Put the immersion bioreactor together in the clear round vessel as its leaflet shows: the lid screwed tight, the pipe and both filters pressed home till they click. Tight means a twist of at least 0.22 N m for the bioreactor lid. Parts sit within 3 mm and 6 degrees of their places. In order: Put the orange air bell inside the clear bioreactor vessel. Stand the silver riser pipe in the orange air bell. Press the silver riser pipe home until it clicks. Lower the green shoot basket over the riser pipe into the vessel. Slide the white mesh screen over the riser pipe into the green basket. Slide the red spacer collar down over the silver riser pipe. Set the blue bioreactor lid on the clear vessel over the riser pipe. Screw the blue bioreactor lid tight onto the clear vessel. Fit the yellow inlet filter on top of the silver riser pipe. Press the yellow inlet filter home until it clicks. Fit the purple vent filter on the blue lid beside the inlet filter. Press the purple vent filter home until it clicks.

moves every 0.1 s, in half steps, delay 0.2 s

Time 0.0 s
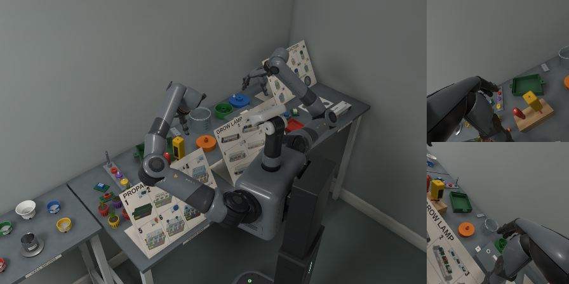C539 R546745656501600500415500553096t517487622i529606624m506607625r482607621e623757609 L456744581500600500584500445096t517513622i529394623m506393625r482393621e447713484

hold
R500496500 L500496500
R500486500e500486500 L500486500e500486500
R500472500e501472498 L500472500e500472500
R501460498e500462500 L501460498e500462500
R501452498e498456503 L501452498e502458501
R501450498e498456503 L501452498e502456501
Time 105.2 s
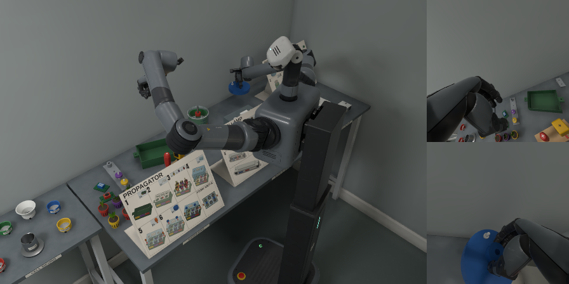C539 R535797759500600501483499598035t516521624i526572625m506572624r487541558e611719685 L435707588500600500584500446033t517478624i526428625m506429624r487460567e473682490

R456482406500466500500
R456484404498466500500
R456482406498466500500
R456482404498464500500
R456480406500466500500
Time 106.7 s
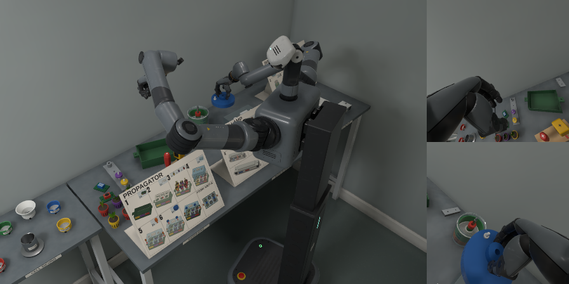C539 R510783703500600500426500567035t516521624i526572625m506572624r487542557e616709684 L435707588500600500584500446033t517478624i526428625m506429624r487460567e473682490

B500500525
B500500544
R497498495 L497500493 B500500557
B500500564
R497496495 L498500491 B500500565
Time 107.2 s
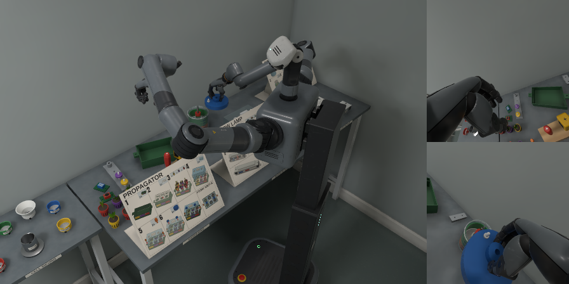C539 R498783697500600500420500560035t516521624i526572625m506572624r487542557e608709686 L433707575500600500589500454033t517478624i526428625m506429624r487460567e478682483

B500500562
R502500501 B500500554
B500500541
R503500503 L502500505 B500500524
B500500508
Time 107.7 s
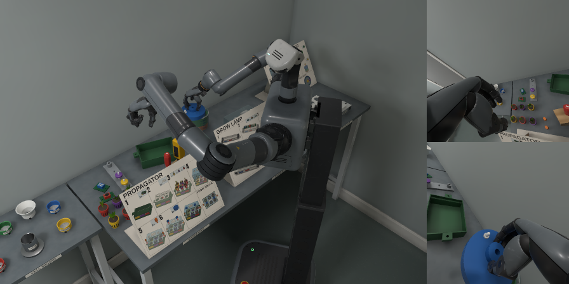C539 R468783674500600500408500540035t517521624i526572625m506572624r487542557e576710689 L432707540500600500597500475033t517478624i526428625m506429624r487460567e498682461

R503500504t505527493r500501499 L501500507
hold
hold
hold
hold
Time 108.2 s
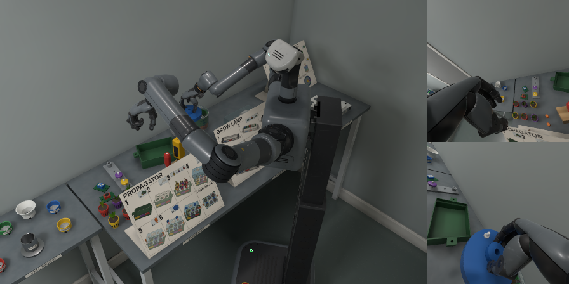C539 R465783672500600500407500538035t518520624i526572625m506572624r486543556e571709689 L433707538500600500598500478033t517478624i526428625m506429624r487460567e502682458

hold
hold
hold
Rt502527493 E497500
E482499
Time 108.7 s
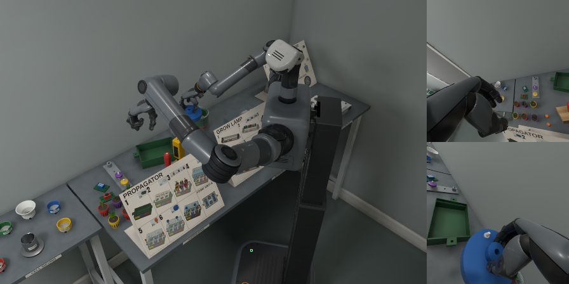C539 R465783671500600500407500538035t518520624i526572625m506571624r486543556e571709689 L433707537500600500598500478033t517478624i526428625m506429624r487460567e502682458

E457499
E425499
E395499
E370499
E353499
